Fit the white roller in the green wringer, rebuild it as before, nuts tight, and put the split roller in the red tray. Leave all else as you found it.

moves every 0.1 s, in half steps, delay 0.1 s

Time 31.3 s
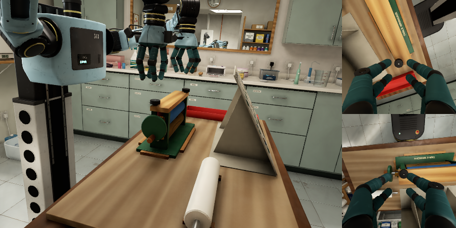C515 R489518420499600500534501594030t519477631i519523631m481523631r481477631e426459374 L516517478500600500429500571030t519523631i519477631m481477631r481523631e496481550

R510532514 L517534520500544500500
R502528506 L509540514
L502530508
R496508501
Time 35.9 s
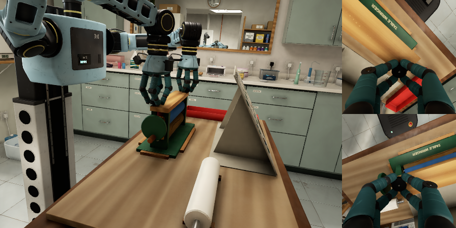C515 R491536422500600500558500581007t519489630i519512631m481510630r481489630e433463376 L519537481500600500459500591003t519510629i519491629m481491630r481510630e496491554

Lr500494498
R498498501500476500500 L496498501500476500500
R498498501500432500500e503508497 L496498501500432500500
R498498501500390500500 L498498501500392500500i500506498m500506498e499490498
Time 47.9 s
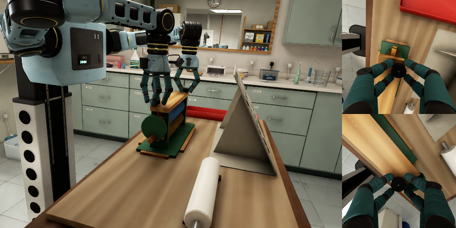C515 R491536422500600500544500410021t518481631i519519631m481518631r481481631e435479370 L519536481500600500598500481020t519518631i519482631m481481631r481518631e496485554

R498500501500644500500e499486504 L498500501499644498500
R499500502499644498500 L498500501500644500500
R499498502499644498500 L498500501502644499500
R498498501499644498500 L498498501502644499500e501504498
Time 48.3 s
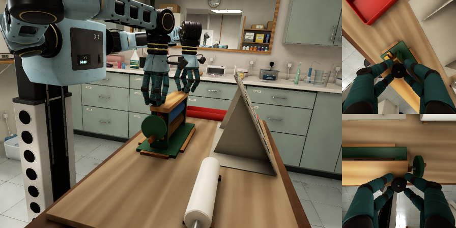C515 R491536422500600500463500407021t518481631i519519631m481518631r481481631e435477370 L519536481500600500552500414020t519518631i519481631m481481631r481518631e496486555

R498498501502646499500 L498498501500644500500
R498500501502646499500e497482505 L498500501500646500500
R498500501502646499500 L498500501500646500500
R498498501500644500500 L498500501500646500500
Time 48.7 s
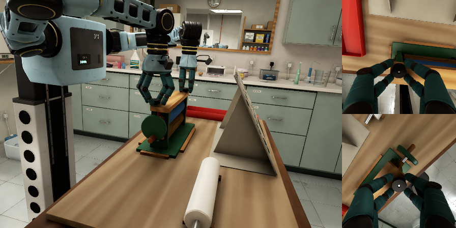C515 R491536422500600500406500466021t518481631i519519631m481518631r481481631e434475371 L519536481500600500471500404020t519518631i519481631m481481631r481518631e496487554

R498498501500644500500 L496498501500644500500
R498498501500644500500e501480510 L498498501500644500500
R498500501500644500500 L498500501500644500500
R498498501502644499500 L498500501500644500500e500502500
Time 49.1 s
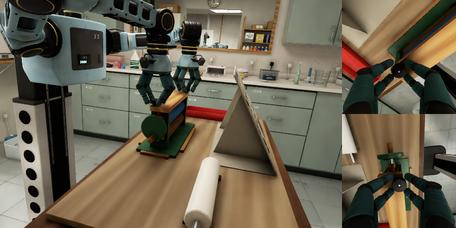C515 R491536422500600500411501546021t518481631i519519631m481518631r481481631e434472372 L519536481500600500410500457020t519518631i519481631m481481631r481518631e496489554

R496498501502646499500 L498498501500644500500
R498498501502646499500 L498498501500644500500
R498500501500644500500t500505500i500495500m500494500r500505500e500476513 L498498501500646500500t500496500i500505500m500506500r500495500
R498498501500644500500 L498498501500646500500
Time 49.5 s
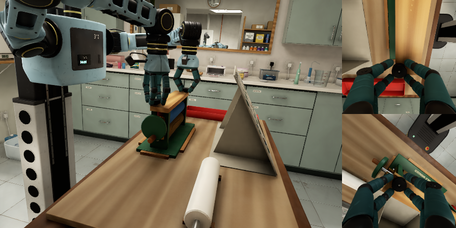C515 R491536422501600500475500597021t518481631i519519631m481518631r481481631e433469373 L519536481500600500407500538020t519518631i519482631m481481631r481518631e496489554

R498498501500636500500t500505500i500495500m500494500r500505500 L499500502500638500500t500496500m500506500r500495500
R496498501502598499500t500505500i500495500m500495500r500505500 L497500503500598500500t500496500i500505500m500505500r500495500
R498500501502554499500i500495500r500504500 L498500501500554500500i500502500m500502499r500498500
R498500501t500503498i500496498m500494497r500504498 Lt500497499i500505498m500506498r500495498
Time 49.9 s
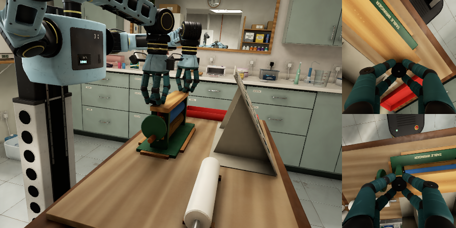C515 R491536422500600500543500590011t518486632i519513631m481513632r481487631e433465375 L519536482500600500454500589011t519513631i519486631m481488631r481513631e496490554

R498500501500506500500t500506497i500492496m500490495r500508496 Lt500496498i500510496m500509496r500491496
Rt500508496i500489495m500486494r500511495 L498498501
Lt500495498r500490496
Rt500508497i500490496 Li500509497m500506498r500492497
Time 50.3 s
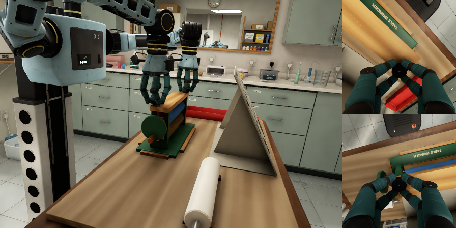C515 R491536422500600500548500588006t519488630i519511630m481508630r481492629e433465375 L519536481500600500458500591007t519511630i519488631m481491630r481511630e496491554

Rt500506498i500492497m500492497r500506498 Lr500493498
Rt500505499i500494498m500494498r500505499
Rr500505498 L496496501
hold
Rt499505498i500493497m500493497r500506497
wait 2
R498498501500454500500 L496496501500454500500
R498498501500408500500 L496496501500408500500i500510496m500507497r500493497
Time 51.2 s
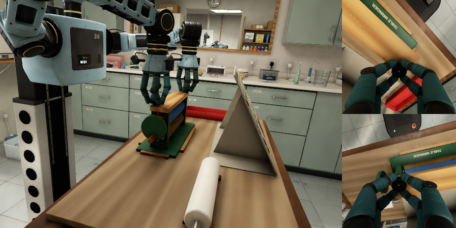C515 R491536422500600500547500588005t519489630i519511630m481508630r481492630e433464375 L519536481500600500458500591007t519511630i519488631m481491630r481510630e496490554

R498498501500372500500e506518492 L496496501500372500500t499495498i500511495m500508496r500492496e499490498
R498498501500360500500t500506498i500491497m500491496r500507497 L496496501500360500500t499494498i500513495m500509496r500491496
R498498501498358499500i500490496m500490496r500509497 L496496501500356500500m500510496r500490496
R498498501498356499500t500507497i500489495m500489495r500510496 L496496501498356501500r500491496
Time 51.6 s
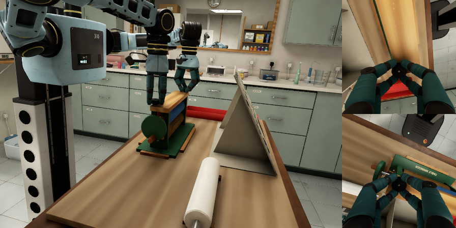C515 R491536422500600500479500598004t519490630i519511630m481508630r481492630e433467374 L519536482500600500409500542006t519511630i519488631m481492630r481509630e496489554

R498498499498356499500t499507497i500488495 L498496501500356500500i500513494
R498498499498356501500 L498496501500356500500t500494497
R498498499500356500500e503516497 L498496501500356500500e499488498
R498498499500356500500 L498496501499356498500
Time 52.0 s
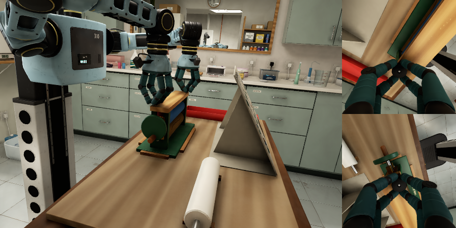C515 R491536422500600500414500551003t519491630i519510630m481507630r481492630e434471372 L519536482500600500408500461006t519511630i519489631m481492630r481509630e496489554

R498498499500356500500 L498496499499356498500
R498498499498356501500 L498496499500356500500
R498498499498356499500 L498496499500356500500
R498498499499356498500e503512497 L498496499500356500500
